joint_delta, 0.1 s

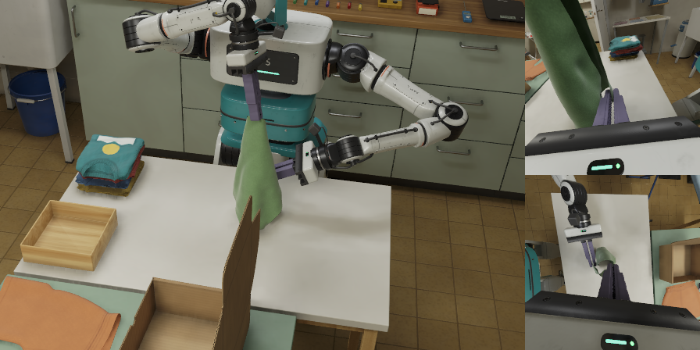R joints 115 9 -72 83 105 -99 -1, 425 56 320, 18 22 -96, 98 -15 15, 2. L joints 47 69 -65 129 110 -30 -47, 373 53 92, 18 -89 -42, -98 -19 0, 7. Torso joints 282. Base. Camera 1808 392 1184, -79 -18 -59, -25 97 3

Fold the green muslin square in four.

R500500500500500500500498 L500500500500500500500495 B500500500
